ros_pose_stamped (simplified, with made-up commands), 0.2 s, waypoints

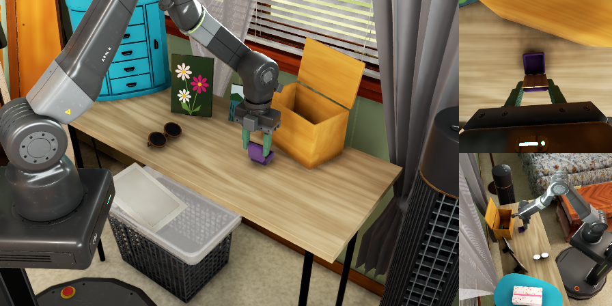R 525 249 64, 0 0 -100, 86 -51 0, 49. Camera 497 -794 813, -3 80 -59, 100 4 0
pose: {position: {x: 0.5253, y: 0.2489, z: 0.0635}, orientation: {x: 0.869, y: 0.496, z: -0.002, w: 0.001}}
gripper: {position: 0.0488}

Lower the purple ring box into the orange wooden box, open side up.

pose: {position: {x: 0.5254, y: 0.2490, z: 0.0916}, orientation: {x: 0.875, y: 0.484, z: 0.002, w: 0.000}}
gripper: {position: 0.0430}
